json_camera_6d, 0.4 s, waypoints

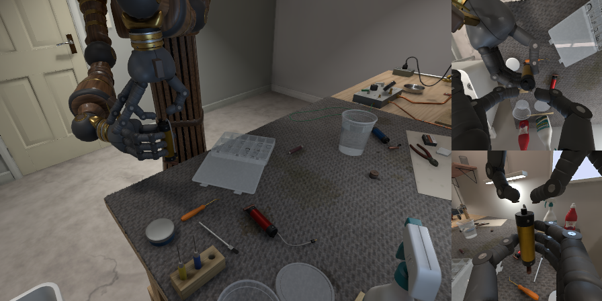R -144 -25 607, 94 15 -31, -34 51 -79, 22, tips 0 -20 144, 23 19 146, 0 19 146, -23 19 146. L -142 -75 573, 4 84 54, 86 -31 41, 22, tips 0 21 129, 23 -102 129, 0 -19 130, -23 -100 132. Camera 543, -4 -85 -53
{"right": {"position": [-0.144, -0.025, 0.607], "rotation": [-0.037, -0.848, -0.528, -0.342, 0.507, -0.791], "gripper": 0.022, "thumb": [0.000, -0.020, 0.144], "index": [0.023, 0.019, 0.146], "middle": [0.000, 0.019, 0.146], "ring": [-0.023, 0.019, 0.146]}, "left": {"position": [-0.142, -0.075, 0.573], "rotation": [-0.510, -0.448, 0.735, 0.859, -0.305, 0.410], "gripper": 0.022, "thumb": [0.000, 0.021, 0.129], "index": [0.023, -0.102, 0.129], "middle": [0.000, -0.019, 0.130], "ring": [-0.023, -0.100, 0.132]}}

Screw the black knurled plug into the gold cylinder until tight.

{"right": {"position": [-0.143, -0.026, 0.607], "rotation": [-0.036, -0.849, -0.528, -0.342, 0.507, -0.791], "gripper": 0.007, "thumb": [0.000, 0.011, 0.129], "index": [0.023, 0.002, 0.139], "middle": [0.000, 0.002, 0.140], "ring": [-0.023, 0.002, 0.140]}, "left": {"position": [-0.147, -0.071, 0.577], "rotation": [-0.862, -0.238, 0.448, 0.506, -0.477, 0.719], "gripper": 0.005, "thumb": [0.000, 0.012, 0.126], "index": [0.023, -0.098, 0.133], "middle": [0.000, -0.006, 0.124], "ring": [-0.023, -0.099, 0.131]}}
